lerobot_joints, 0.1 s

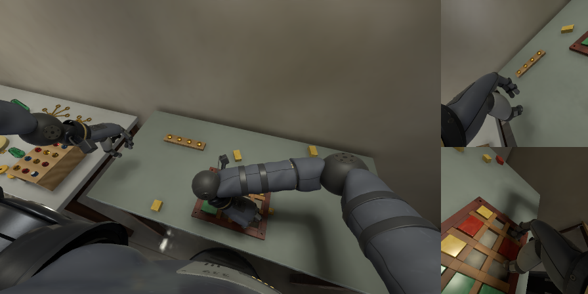R joints 67 -3 -106 101 -103 116 22, 302 1 43, 1 0 -100, 0 -100 0, 62, tips 15 8 124, 24 85 125, 6 85 125, -10 40 66, -21 39 59. L joints -7 130 -45 128 117 10 -8, 358 438 164, 0 0 -100, -99 17 0, 25, tips 15 -27 125, 24 -67 125, 6 -67 125, -10 -40 66, -21 -39 60. Torso joints 780. Base. Camera 121 21 634, 58 17 -80, 28 -96 0
{"right_j1.pos": 66.8, "right_j2.pos": -3.1, "right_j3.pos": -106.4, "right_j4.pos": 100.9, "right_j5.pos": -103.4, "right_j6.pos": 115.8, "right_j7.pos": 21.8, "right_grip.pos": 65, "right_thumb_x.pos": 14.8, "right_thumb_y.pos": 8.1, "right_thumb_z.pos": 124.2, "right_index_x.pos": 23.7, "right_index_y.pos": 85.3, "right_index_z.pos": 125.4, "right_middle_x.pos": 6.4, "right_middle_y.pos": 85.3, "right_middle_z.pos": 125.4, "right_ring_x.pos": -9.9, "right_ring_y.pos": 40.3, "right_ring_z.pos": 65.8, "right_little_x.pos": -21.1, "right_little_y.pos": 38.6, "right_little_z.pos": 59.4, "left_j1.pos": -6.9, "left_j2.pos": 130.4, "left_j3.pos": -45.3, "left_j4.pos": 128.0, "left_j5.pos": 116.8, "left_j6.pos": 9.6, "left_j7.pos": -8.4, "left_grip.pos": 26, "left_thumb_x.pos": 14.8, "left_thumb_y.pos": -27.0, "left_thumb_z.pos": 124.5, "left_index_x.pos": 24.0, "left_index_y.pos": -67.2, "left_index_z.pos": 125.3, "left_middle_x.pos": 6.2, "left_middle_y.pos": -66.6, "left_middle_z.pos": 125.3, "left_ring_x.pos": -9.6, "left_ring_y.pos": -40.2, "left_ring_z.pos": 65.7, "left_little_x.pos": -21.3, "left_little_y.pos": -39.0, "left_little_z.pos": 59.5, "t1.pos": 780.4, "forward.pos": 0.0, "left.pos": 0.0, "turn_left.pos": 0.0}

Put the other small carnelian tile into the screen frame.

{"right_j1.pos": 72.1, "right_j2.pos": -1.4, "right_j3.pos": -107.1, "right_j4.pos": 104.7, "right_j5.pos": -99.2, "right_j6.pos": 113.8, "right_j7.pos": 21.1, "right_grip.pos": 65, "right_thumb_x.pos": 14.9, "right_thumb_y.pos": 7.7, "right_thumb_z.pos": 124.1, "right_index_x.pos": 23.7, "right_index_y.pos": 86.0, "right_index_z.pos": 125.3, "right_middle_x.pos": 6.3, "right_middle_y.pos": 86.0, "right_middle_z.pos": 125.4, "right_ring_x.pos": -9.9, "right_ring_y.pos": 41.0, "right_ring_z.pos": 65.3, "right_little_x.pos": -20.8, "right_little_y.pos": 38.8, "right_little_z.pos": 59.0, "left_j1.pos": -7.3, "left_j2.pos": 130.5, "left_j3.pos": -45.1, "left_j4.pos": 128.0, "left_j5.pos": 117.1, "left_j6.pos": 10.0, "left_j7.pos": -8.6, "left_grip.pos": 26, "left_thumb_x.pos": 15.0, "left_thumb_y.pos": -27.0, "left_thumb_z.pos": 124.5, "left_index_x.pos": 24.1, "left_index_y.pos": -68.0, "left_index_z.pos": 125.3, "left_middle_x.pos": 6.1, "left_middle_y.pos": -67.0, "left_middle_z.pos": 125.2, "left_ring_x.pos": -9.6, "left_ring_y.pos": -40.2, "left_ring_z.pos": 65.8, "left_little_x.pos": -21.0, "left_little_y.pos": -38.7, "left_little_z.pos": 59.4, "t1.pos": 781.5, "forward.pos": 0.0, "left.pos": 0.0, "turn_left.pos": 0.0}
